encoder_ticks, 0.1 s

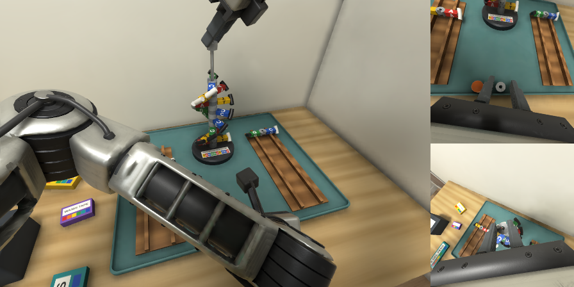R joints 126 38 -108 87 -65 57 3, 561 -105 325, 47 44 -77, 69 -73 0, 23. L joints 88 -15 -106 113 -131 99 124, 300 -118 57, 64 -8 -76, -12 -99 0, 34. Torso joints 329. Base. Head -12 42. Camera 122 -17 429, 73 -16 -66, -21 -98 0
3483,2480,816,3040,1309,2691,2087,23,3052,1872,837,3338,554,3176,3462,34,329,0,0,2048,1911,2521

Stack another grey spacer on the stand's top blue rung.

3464,2491,804,3068,1286,2661,2100,0,3052,1872,837,3338,554,3176,3462,34,329,0,0,2048,1911,2521
